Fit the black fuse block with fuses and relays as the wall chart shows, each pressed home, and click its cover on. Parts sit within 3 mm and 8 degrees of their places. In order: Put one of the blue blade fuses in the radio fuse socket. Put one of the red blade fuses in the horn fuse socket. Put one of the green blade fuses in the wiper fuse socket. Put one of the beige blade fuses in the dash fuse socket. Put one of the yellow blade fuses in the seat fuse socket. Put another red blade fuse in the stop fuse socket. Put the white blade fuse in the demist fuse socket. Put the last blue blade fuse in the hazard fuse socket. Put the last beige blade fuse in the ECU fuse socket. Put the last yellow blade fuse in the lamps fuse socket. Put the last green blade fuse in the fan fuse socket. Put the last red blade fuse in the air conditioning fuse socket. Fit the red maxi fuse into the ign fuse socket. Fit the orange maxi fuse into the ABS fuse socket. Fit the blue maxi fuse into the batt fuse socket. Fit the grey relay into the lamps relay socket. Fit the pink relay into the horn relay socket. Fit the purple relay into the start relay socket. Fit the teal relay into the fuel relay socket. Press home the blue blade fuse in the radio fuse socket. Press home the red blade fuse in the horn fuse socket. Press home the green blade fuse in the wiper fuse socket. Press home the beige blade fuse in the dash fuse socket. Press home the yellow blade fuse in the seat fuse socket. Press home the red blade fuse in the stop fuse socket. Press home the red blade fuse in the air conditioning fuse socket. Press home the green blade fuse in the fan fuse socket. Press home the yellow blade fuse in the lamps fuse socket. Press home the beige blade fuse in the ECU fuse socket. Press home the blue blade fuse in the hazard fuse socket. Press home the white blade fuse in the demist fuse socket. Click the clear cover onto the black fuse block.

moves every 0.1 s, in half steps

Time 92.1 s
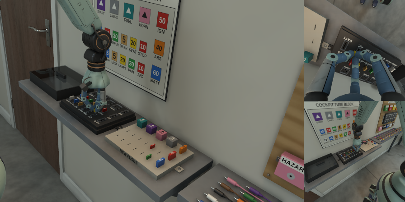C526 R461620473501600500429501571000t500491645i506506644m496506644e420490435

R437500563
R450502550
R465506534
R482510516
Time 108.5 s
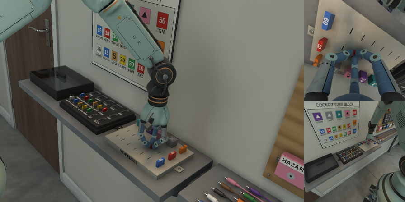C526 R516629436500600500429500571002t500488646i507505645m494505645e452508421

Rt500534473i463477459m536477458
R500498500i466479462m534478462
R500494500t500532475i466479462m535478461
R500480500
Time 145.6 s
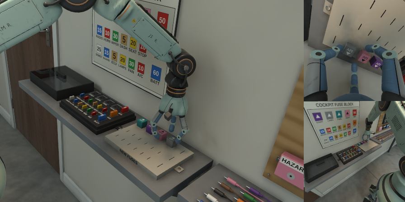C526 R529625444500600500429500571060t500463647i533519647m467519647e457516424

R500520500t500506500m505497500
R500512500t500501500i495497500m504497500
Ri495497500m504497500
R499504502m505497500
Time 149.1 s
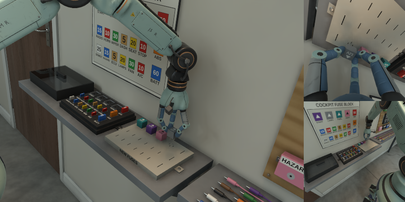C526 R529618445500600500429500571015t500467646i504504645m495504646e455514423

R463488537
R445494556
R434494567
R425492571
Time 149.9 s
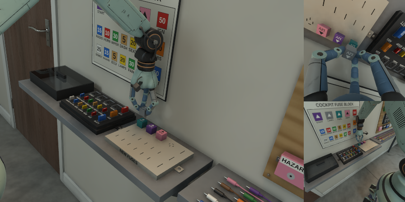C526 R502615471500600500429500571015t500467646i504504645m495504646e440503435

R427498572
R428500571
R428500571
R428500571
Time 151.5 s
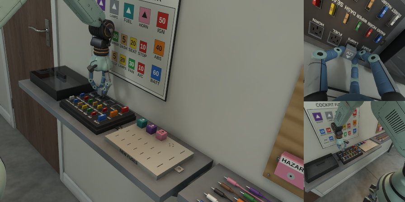C526 R459621514500600500429500571015t500467646i504504645m495504646e422505455

R500504500
hold
hold
hold
R500502500
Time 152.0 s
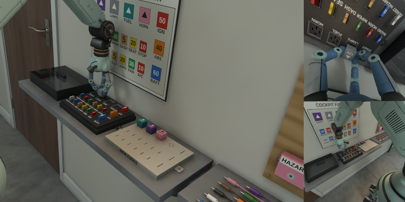C526 R459621514500600500429500571015t500467646i504504645m495504646e422506455

R501504498
R501504498
R500504500
R500506500
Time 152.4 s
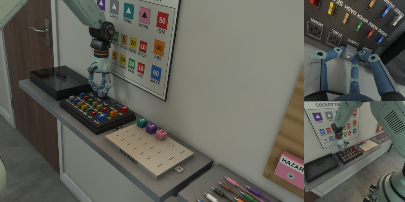C526 R459622513500600500429500571015t500467646i504504645m495504646e422506455

R500508500
R500510500
R500512500
R500512500
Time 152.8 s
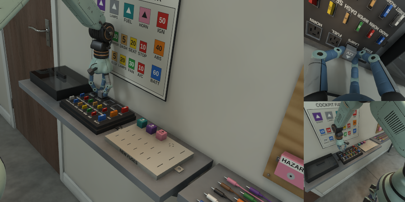C526 R459623513500600500429500571015t500467645i504504645m495505646e422507455

hold
hold
R500516500
R500522500
R500524500
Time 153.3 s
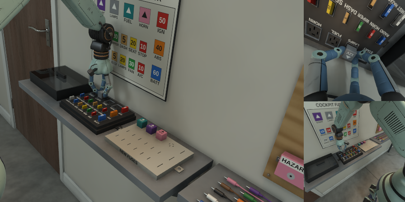C526 R459624514501600500429500571015t500467645i504505645m495505646e422507456

R498528499
R498534499
R498536499
R498530499i464477459
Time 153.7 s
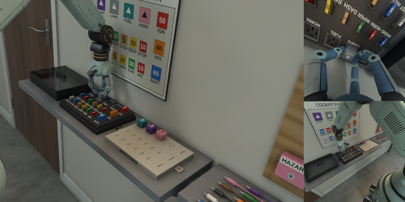C526 R459625513501600500429501571014t500467645i504505645m495505645e423508456

hold
hold
R500516500t500520493i478486483m522486483
R499504502t500501500i499500500m501500500
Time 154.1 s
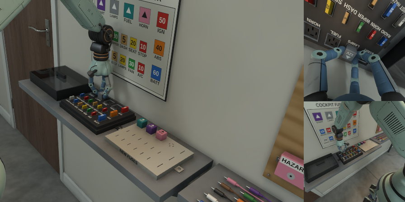C526 R459625513501600500429501571015t500467645i505505645m495505646e423508456

R499502502t500498500i502501500m499501500
R497500500t500498500m498501500
R497498500
R499494502
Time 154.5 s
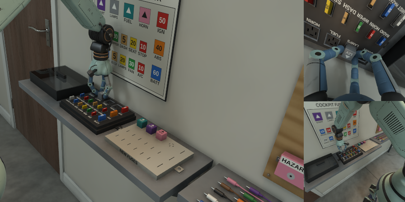C526 R459625514500600500429500571021t500463646i507506645m492506646e422507456

R500478500
R500462500t500495500i508505500m492505500
R500468500t500483500i526514501m475514500
R502484497t500485500i526514501m475514500
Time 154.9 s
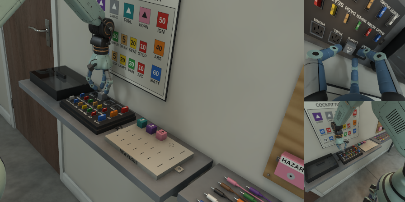C526 R459619514500600500429500571047t500453646i520513646m480513646e421505454

R518494484t500493501i520510501
R536496465t500504501m491504500
R554496446t500508500i504502500m496501500
R568496434t500509500
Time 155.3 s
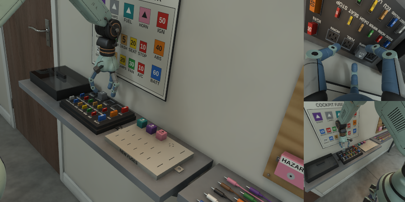C526 R468618505500600500429500571066t500455646i534520647m466520646e424503450

R572498429
R572498429t500504500i501500500
R572498429
R572498429
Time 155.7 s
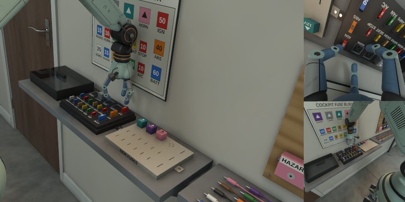C526 R484617489500600500429499571064t500460646i535520647m466520646e431502443

R570498431
R572498429
R573500428
R573502428
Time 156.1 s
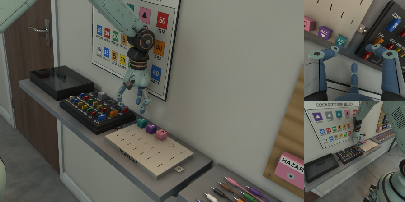C526 R500617474500600500429499571064t500460646i535520647m466520646e438503437

R570502431
R570504431
R568506434
R563506437
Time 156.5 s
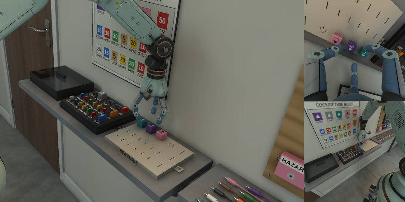C526 R514618459500600500429499571064t500460646i535520647m466520646e446507431

R549506452
R533506468
R517510482
R505514494
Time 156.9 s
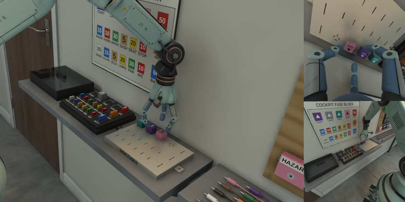C526 R521620453500600500429500571064t500460646i535520647m466520646e451510427

R500514500
R499512502
hold
hold
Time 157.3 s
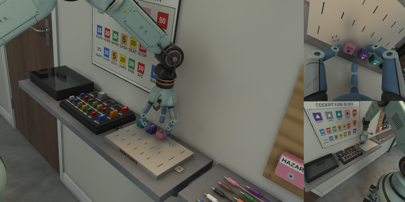C526 R521622453500600500429500571064t500460646i535520647m466520646e452511428

hold
R500514500
R500528500t500504500i496497500m504498500
R500528500
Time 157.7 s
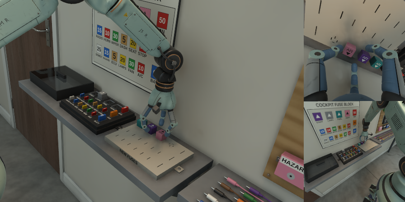C526 R521625453500600500429500571061t500462646i533519647m467519646e453513428

R500520500t500505500i496498500
R500512500t500504500i496498500m504498500
R500506500t500504500i496498500m504498500
Rt500499500i496498500
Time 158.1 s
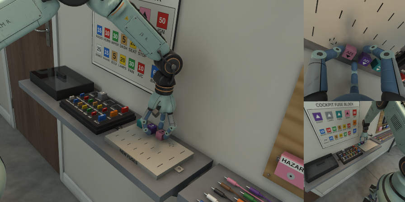C526 R521627453500600500429500571051t500465647i529516646m472517646e454514429

Ri496498500m504498500
R499502502i496498500m503498500
Ri496498500m503498500
Ri496498500m503498500
